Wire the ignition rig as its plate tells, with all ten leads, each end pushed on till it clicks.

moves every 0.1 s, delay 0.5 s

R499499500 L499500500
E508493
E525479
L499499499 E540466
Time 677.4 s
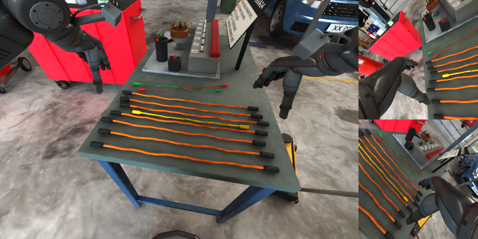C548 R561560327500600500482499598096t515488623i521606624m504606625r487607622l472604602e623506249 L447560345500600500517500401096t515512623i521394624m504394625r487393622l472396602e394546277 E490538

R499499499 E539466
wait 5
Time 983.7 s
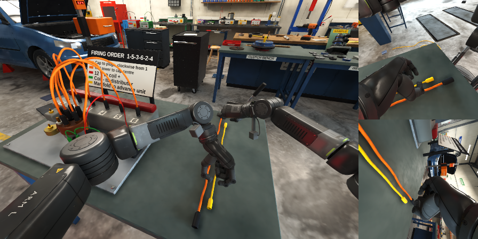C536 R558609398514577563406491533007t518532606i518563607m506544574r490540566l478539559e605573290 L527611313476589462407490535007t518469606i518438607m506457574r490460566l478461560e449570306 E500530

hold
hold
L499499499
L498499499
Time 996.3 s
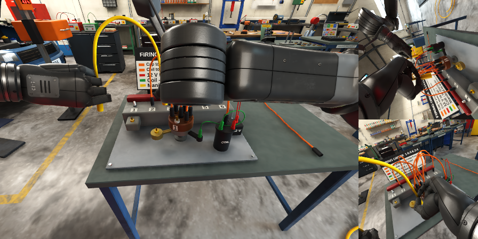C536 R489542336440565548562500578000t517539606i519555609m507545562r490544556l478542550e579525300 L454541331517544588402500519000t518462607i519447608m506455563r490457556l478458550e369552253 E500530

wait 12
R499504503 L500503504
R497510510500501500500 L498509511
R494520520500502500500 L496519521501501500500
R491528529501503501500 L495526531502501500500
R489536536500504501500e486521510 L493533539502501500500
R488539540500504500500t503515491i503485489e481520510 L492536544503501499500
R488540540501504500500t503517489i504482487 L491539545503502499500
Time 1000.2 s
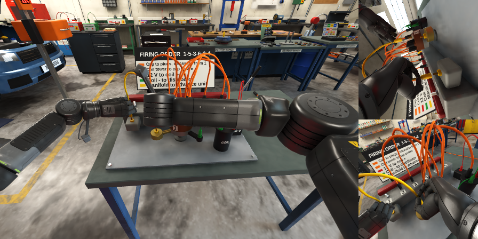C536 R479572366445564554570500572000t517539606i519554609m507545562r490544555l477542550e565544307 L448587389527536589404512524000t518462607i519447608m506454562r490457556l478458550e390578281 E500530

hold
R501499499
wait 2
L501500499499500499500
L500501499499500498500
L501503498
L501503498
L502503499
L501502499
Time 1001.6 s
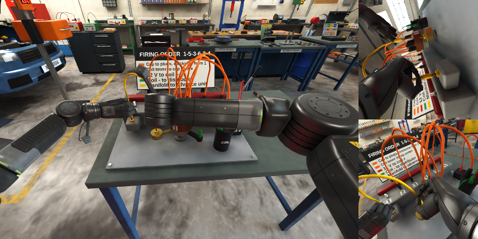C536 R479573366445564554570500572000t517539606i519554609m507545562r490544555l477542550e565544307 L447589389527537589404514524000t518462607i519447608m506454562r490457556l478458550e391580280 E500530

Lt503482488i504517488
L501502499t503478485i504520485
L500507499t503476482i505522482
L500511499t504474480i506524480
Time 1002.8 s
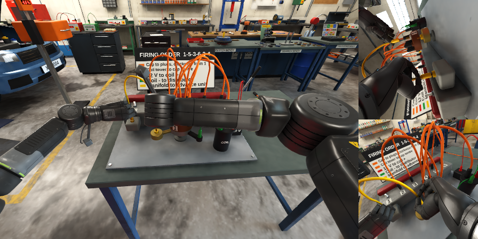C536 R479573367445563554570500572000t517539606i519554609m507545562r490544555l477542550e565544308 L447592390527535589404514524000t517460607i519446608m506454562r490457556l478458550e392583281 E500530

hold
L502514499m500501500l500500501
L501511499499500501500t504481486i505519485m500501503r500501502
R501500501 L501506499t502496496i501504495r500502506l501503504
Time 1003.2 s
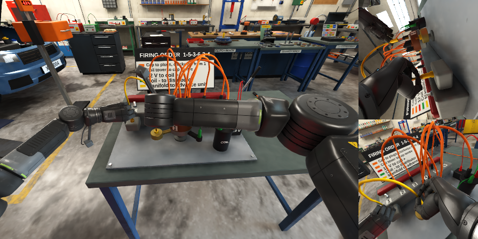C536 R479573367445563554570500572000t517539606i519554609m507545562r490544555l477542550e565544308 L447592391528535590404514524000t517460606i519446608m506454562r490457556l478458550e392583281 E500530

R500502501 L501501499500500500500t500507499i499492499m500501509r500501506l501502505e498498499
R499507501 L501500499t501510500i499491499m500501506r500501504l501502507
R497512501500501501500e495504501 L500498497t502511502i499491501r500500502
R496516502 L499494495501500501500t501505501i500496501m500500502r500500502l500500504
R496518502 L499493491501500504500t500501500m500500502r500500502
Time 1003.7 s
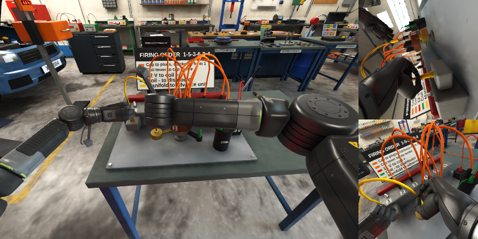C536 R479573367445563554570500572000t517539606i519554609m507545562r490544555l477542550e565544308 L447592390528535589404515524000t517460607i519446608m506455564r490458557l478458551e392583281 E500530

R496521503499500500500 L498491486502501507500i500501500m500500503r500500502
R496522504 L496489481502501510500t500499500
R496519503e495521501 L494484475501500509500m500500502r500501501
R497515502e495521501 L494479472500500506500t500499500r500501501
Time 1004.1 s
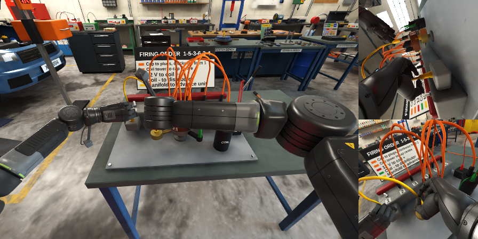C536 R478577367445563554570500571000t517539606i519554609m507545562r490544555l477542550e564546307 L447592389528536589404515524009t518470607i518436607m506456571r490459562l479461558e390582279 E500530

R499508501 L495480476500500503500
R500503500 L498485483r500500501
L499492491
hold
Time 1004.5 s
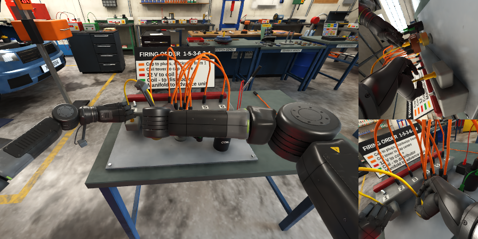C536 R476585369445564554570501571000t517539606i519554609m507545562r490544555l477542550e561552308 L445589383525536590403504525008t518470606i518437608m506457574r490459565l478461560e384577274 E500530

hold
hold
hold
R500500497500500502500
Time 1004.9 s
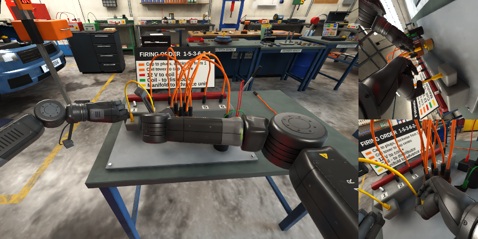C536 R475589370445564554570501571000t517539606i519554609m507545562r490544555l477542550e561556309 L443582375523537590403500525007t518469606i518437608m506457574r490460566l478461560e379573269 E500530

R500501496499500503500
R500503497
R501503498
R501503498
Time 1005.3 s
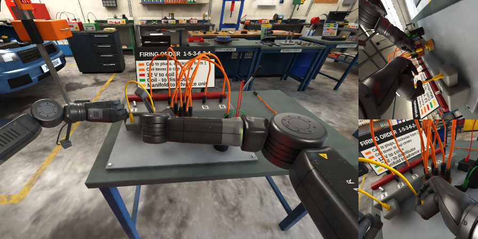C536 R475589370445564554570501571000t517539606i519554609m507545562r490544555l477542550e561556308 L443582375523537590403500525007t518469606i518437608m506457574r490460566l478461560e379573269 E500530

R501503499
hold
hold
hold
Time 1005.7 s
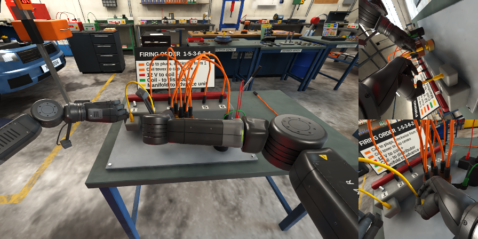C536 R475590369443563553570504571000t517539606i519554609m507545562r490544555l477542550e561557308 L443582375523537590403500525007t518469606i518437608m506457574r490460566l478461560e379573269 E500530

R501505499
R502509498t503515491i503485489l501499500e499512500
R502513498t503517489i504482487e500517499
R502516499t503520488i504480486e499518499
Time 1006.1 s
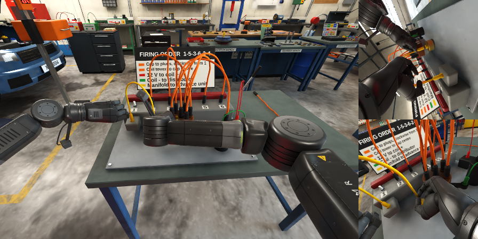C536 R475591369443563553570504571000t517539606i519554609m507545562r490544555l477542550e561558308 L443582375523537590403500525007t518469606i518437608m506457574r490460566l478461560e379573269 E500530

R501518499t504522486i505479484
R501521499t504524484i505477482
R501521499t505526482i506475480 L501499501
hold
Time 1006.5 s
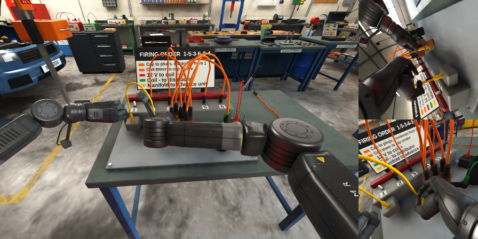C536 R475592369443562553570503571000t517538605i519554608m507545562r490544555l478542550e561561309 L443582375523537590403500525007t518469606i518437608m506457574r490460566l478461560e379573269 E500530

L501499501
hold
hold
R501514499t504523485i505477483m500500501r500499501l500500501 L501498498499500500500
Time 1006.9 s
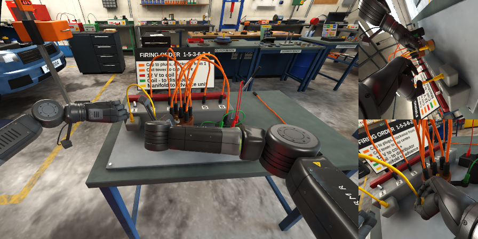C536 R475594370442561554570503571000t517539604i519554607m507545562r490544555l478542550e561564309 L443582375523537590403500525007t518469606i518437608m506457574r490460566l478461560e379573270 E500530

R501512499499500500500t502512494i502489492m500499505r500499502 L502497494497501501500
R501508499t501498501i499503499m500499509r500498505l501498504 L504494487493502502500
R501503499500500500500t500492503i498509501m499501508r500498506l501498505 L506491481490502503500e494483496
R501500498t500490504i498509501m499500506 L507489475488502504500e494480496
R501497498t499490504i499508502m500499504l500500503 L508488472487503505500e495482496
R503491496i500502500r500500502l500500502 L508488469486504504500e496484497
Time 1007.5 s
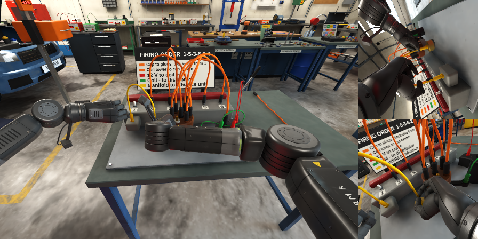C536 R475594370443562554570503571000t517539604i519554607m507545563r490543556l478542551e561563309 L443582374523538590403500525007t518469606i518437608m506457574r490460566l478461560e379572270 E500530

R507484493t500500499r500500502 L507488470486503504500
R514474488501500500500t500502499r500500502l500500502 L508488470486503505500
R519465483501499499500i500499500r500500502e519480499 L509489471486503505500
R525458479500498498500e525474497 L509489470486504505500
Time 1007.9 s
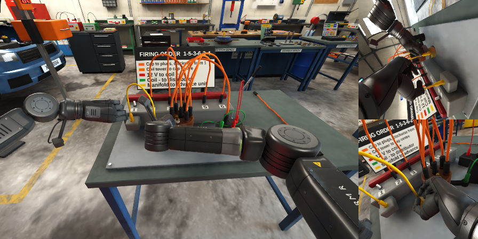C536 R475595369443562554570503571007t518532607i518563608m506544572r490541562l478539556e562563308 L445580365524552582404500528007t518469606i518437608m506457574r490460566l478461560e377565267 E500530

R530457476499496496500r500499501l501500501e532473494 L508489471486504505500
R535461473497492493500e540473490 L508489471486503506500
R541467472494488490500 L508490471486503506500
R546471471492484488500 L508489471486503505500
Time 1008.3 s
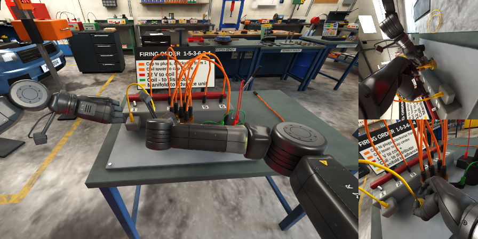C536 R479587365443561554570503571009t518530607i518564608m506543574r490541564l478539558e567558308 L448576353523568570405499532007t518469606i518437608m506457574r490460566l478461560e376560267 E500530

R548475470491482487500 L508489472486503505500
R549476469491480486500 L509489471486503506500
R549477468491480485500e546483468 L509490471487504507500
R548477469493480484500e540483467 L508490471487503507500
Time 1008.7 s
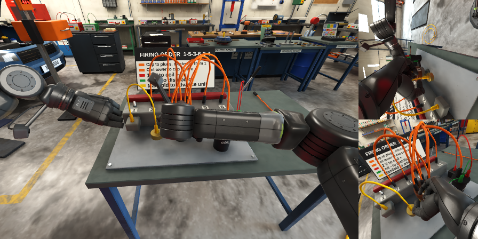C536 R491571356443567548564499577007t518531606i518563608m506543574r490540566l479539559e583548304 L451573341520582553407499536007t518469606i518437608m506457574r490460566l478461560e377555269 E500530

R547477469494481484500 L507490471487503506500
R547478470495481484500 L507490472487503506500e506490507
R546478470496482484500 L507491473487503506500e507488507
R539481474497484486500 L506492478489503505500
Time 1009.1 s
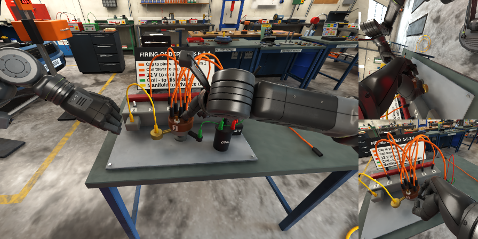C536 R511562343448582526543498590007t518531606i518563608m506543574r490540566l479539559e603541293 L454569328516592536409500541007t518469606i518437608m506457574r490460566l478461560e379552272 E500530

R530485480497487489500 L504494484492502503500
R518492488498492493500 L502498491496501502500
R509495494499496496500 L501499496498500501500
L500499498
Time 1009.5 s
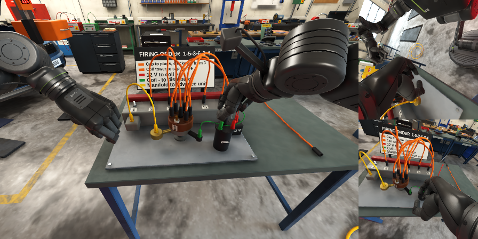C536 R531553330464593508518498598008t518531606i518563608m506543574r490540566l479539559e617536280 L456565316508598518411499545007t518469606i518437608m506457574r490460566l478461560e381547275 E500530

hold
R500499499
hold
hold
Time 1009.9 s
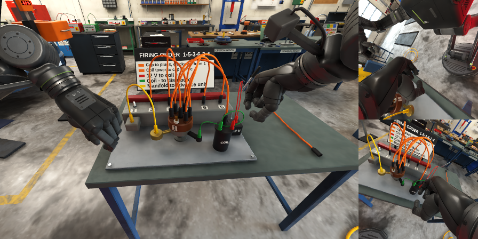C536 R542549324477597501502500600008t518531606i518563608m506543574r490540566l479539559e621536275 L457564311504600508412500547007t518469606i518437608m506457574r490460566l478461560e382546277 E500530

hold
hold
R499500499 L499500499
hold
L499499499
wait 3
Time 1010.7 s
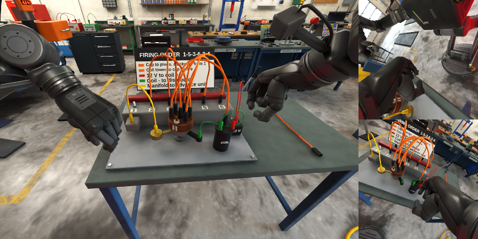C536 R543549323478597500502500600008t518531606i518563608m506543574r490540566l479539559e621536275 L457564311504600507412500547007t518469606i518437608m506457574r490460566l478461560e382546276 E500530

B500499501
B500495503
B501489506
B501482509
B501476512
B501470514
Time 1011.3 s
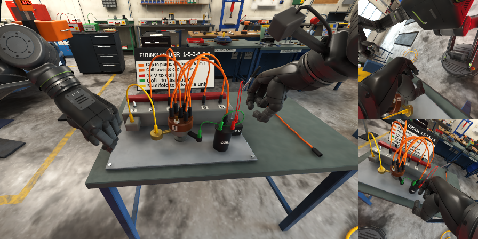C536 R543549323478597500502500600008t518531606i518563608m506543574r490540566l479539559e621536275 L457564311504600507412500547007t518469606i518437608m506457574r490460566l478461560e382546276 E500530

B502465517
B503460520
R500499499 B503455523
B503450525
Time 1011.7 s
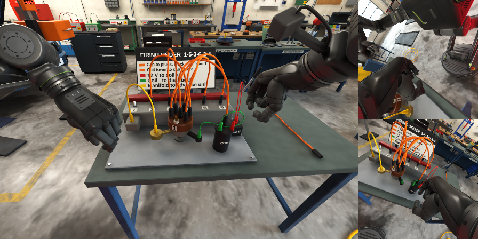C536 R543549323478598500502500600008t518531606i518563608m506543574r490540566l479539559e623536275 L457564311505600507412501547007t518469606i518437608m506457574r490460566l478461560e384546276 E500530

B503446528
B504442530
B505438532
B505435533
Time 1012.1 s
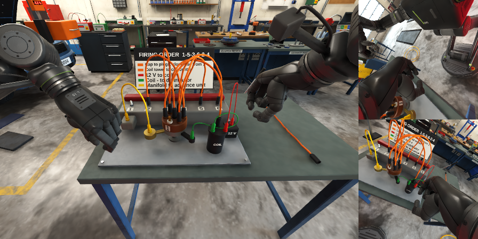C536 R543549324478597500502500600008t518531606i518563608m506543574r490540566l479539559e624536276 L457564311504600508412500547007t518469606i518437608m506457574r490460566l478461560e385546276 E500530

B505432534
B505429536
B505428537
B505427537
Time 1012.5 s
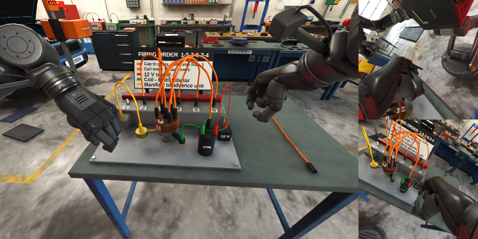C536 R543549323478597500502500600008t518531606i518563608m506543574r490540566l479539559e624536277 L457564311504600508412500547007t518469606i518437608m506457574r490460566l478461560e385546276 E500530

B506425537
B506426537
B506425538
B506426538
